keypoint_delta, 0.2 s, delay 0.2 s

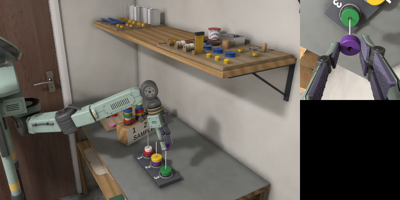R 53 640 1028, 26 96 -10, 35 0 94, 34. Base. Camera 822, -1 39 92, 100 2 0

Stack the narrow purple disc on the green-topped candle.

R501529500511501532487501468
